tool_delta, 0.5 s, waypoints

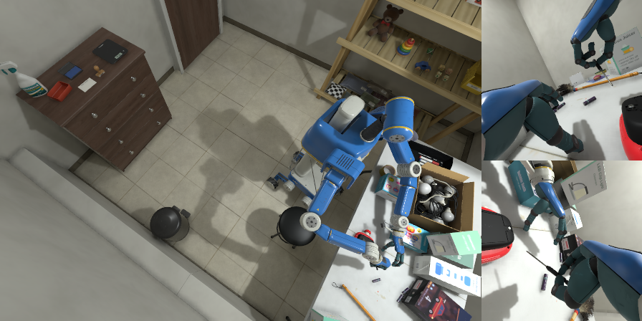R 791 1420 -53, 4 91 -41, 99 -10 -13, 0, tips 18 35 107, 19 52 108, 7 44 66. L 909 1481 1, -30 76 -58, -12 57 81, 85, tips 15 3 124, 21 -97 125, 4 -97 125. Base. Camera 1531, 2 92 38, 100 -2 0

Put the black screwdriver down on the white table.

R482493547508540515500t500503499i501494496m500500499 L500500500500500500500 B500500500
